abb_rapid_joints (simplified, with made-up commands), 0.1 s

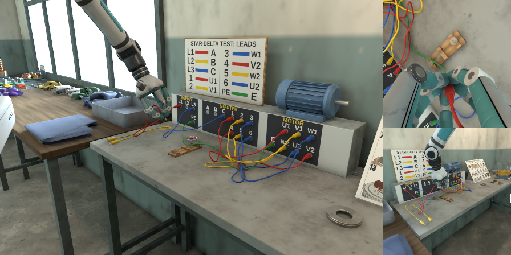R joints -37 40 94 -39 47 -35, 610 264 138, 35 -32 -88, -8 92 -37, 8, tips 0 -9 141, 10 -3 145, 10 10 143, -9 9 143, -9 -3 145. Torso joints 701. Camera 290 -667 403, 40 86 -31, 91 -42 -1
MoveAbsJ [-36.6,40.0,94.0,-39.3,47.4,-34.6], v10, fine, tool0;
g_MoveTo 7.7;
Set_thumb [0.0,-9.3,141.1];
Set_index [10.5,-3.2,144.9];
Set_middle [9.5,9.7,142.8];
Set_ring [-9.1,8.9,142.6];
Set_little [-9.5,-3.0,145.4];
Set_torso [701.5];

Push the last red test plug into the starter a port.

MoveAbsJ [-40.0,42.2,95.4,-60.9,47.8,-33.9], v1000, fine, tool0;
g_MoveTo 4.5;
Set_thumb [0.0,3.8,131.6];
Set_index [-20.1,6.7,118.4];
Set_middle [-7.6,-10.0,123.0];
Set_ring [8.9,-11.1,122.6];
Set_little [22.1,7.0,117.7];
